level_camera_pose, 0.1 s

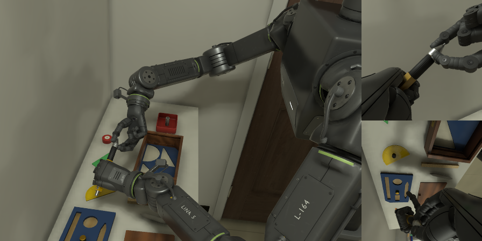R -107 528 621, -50 7 -86, 49 85 -21, 9, tips 13 29 104, 20 49 105, 5 51 105, -8 36 47, -18 35 43. L -141 602 584, -47 69 55, 82 57 0, 17, tips -12 -6 100, 17 -36 54, 5 -35 54, -9 -33 46, -18 -32 48. Base. Camera 1516, 7 57 82, 99 -12 0
R473632405450507414549585479009t500500500i500500500m500500500r500500500l500500500 L465651396453569555582557500017t500500500i500500500m500500500r500500500l500500500 B500500500

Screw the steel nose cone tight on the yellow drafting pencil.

R473632405451507413549585479000t501504499i500498500m500497499l501499501 L465651396453569555582557500019i499498499m500499499r500499500l500497498
